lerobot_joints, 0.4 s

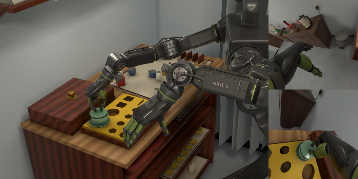R joints 67 2 -64 58 43 -62 24, 631 64 908, 0 1 -100, 89 46 1, 6, tips 16 31 125, 17 57 126, 7 45 63, -10 43 55, -22 42 50. L joints 60 113 -47 123 84 -67 41, 341 490 1097, 0 0 -100, -92 -38 0, 96, tips 15 12 123, 21 -106 124, 4 -106 125, -13 -107 122, -28 -104 102. Torso joints 425. Base. Camera 185 1368 1750, 18 -86 -49, -98 -18 -6
{"right_j1.pos": 67.4, "right_j2.pos": 1.6, "right_j3.pos": -63.6, "right_j4.pos": 57.7, "right_j5.pos": 43.3, "right_j6.pos": -62.5, "right_j7.pos": 23.6, "right_grip.pos": 6, "right_thumb_x.pos": 15.6, "right_thumb_y.pos": 30.6, "right_thumb_z.pos": 125.1, "right_index_x.pos": 17.2, "right_index_y.pos": 57.5, "right_index_z.pos": 126.0, "right_middle_x.pos": 6.6, "right_middle_y.pos": 45.3, "right_middle_z.pos": 63.0, "right_ring_x.pos": -10.4, "right_ring_y.pos": 42.5, "right_ring_z.pos": 55.5, "right_little_x.pos": -22.0, "right_little_y.pos": 42.0, "right_little_z.pos": 50.4, "left_j1.pos": 60.3, "left_j2.pos": 112.8, "left_j3.pos": -47.2, "left_j4.pos": 122.6, "left_j5.pos": 84.0, "left_j6.pos": -67.3, "left_j7.pos": 41.0, "left_grip.pos": 100, "left_thumb_x.pos": 15.0, "left_thumb_y.pos": 12.0, "left_thumb_z.pos": 123.1, "left_index_x.pos": 21.1, "left_index_y.pos": -105.7, "left_index_z.pos": 124.2, "left_middle_x.pos": 4.0, "left_middle_y.pos": -106.2, "left_middle_z.pos": 125.3, "left_ring_x.pos": -12.5, "left_ring_y.pos": -106.9, "left_ring_z.pos": 121.5, "left_little_x.pos": -28.1, "left_little_y.pos": -104.4, "left_little_z.pos": 102.2, "t1.pos": 424.5, "forward.pos": 0.0, "left.pos": 0.0, "turn_left.pos": 0.0}

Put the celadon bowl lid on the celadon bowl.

{"right_j1.pos": 66.5, "right_j2.pos": 1.6, "right_j3.pos": -63.6, "right_j4.pos": 57.1, "right_j5.pos": 43.3, "right_j6.pos": -61.4, "right_j7.pos": 23.1, "right_grip.pos": 0, "right_thumb_x.pos": 17.5, "right_thumb_y.pos": 46.5, "right_thumb_z.pos": 120.9, "right_index_x.pos": 18.8, "right_index_y.pos": 42.8, "right_index_z.pos": 120.5, "right_middle_x.pos": 6.6, "right_middle_y.pos": 44.4, "right_middle_z.pos": 63.6, "right_ring_x.pos": -10.6, "right_ring_y.pos": 42.8, "right_ring_z.pos": 55.2, "right_little_x.pos": -21.6, "right_little_y.pos": 41.9, "right_little_z.pos": 50.4, "left_j1.pos": 60.3, "left_j2.pos": 112.8, "left_j3.pos": -47.2, "left_j4.pos": 122.6, "left_j5.pos": 84.0, "left_j6.pos": -67.3, "left_j7.pos": 41.0, "left_grip.pos": 100, "left_thumb_x.pos": 15.0, "left_thumb_y.pos": 12.0, "left_thumb_z.pos": 123.1, "left_index_x.pos": 21.1, "left_index_y.pos": -105.6, "left_index_z.pos": 124.2, "left_middle_x.pos": 3.9, "left_middle_y.pos": -106.2, "left_middle_z.pos": 125.3, "left_ring_x.pos": -12.6, "left_ring_y.pos": -106.9, "left_ring_z.pos": 121.5, "left_little_x.pos": -28.2, "left_little_y.pos": -104.4, "left_little_z.pos": 102.2, "t1.pos": 424.5, "forward.pos": 0.0, "left.pos": -0.1, "turn_left.pos": 0.0}
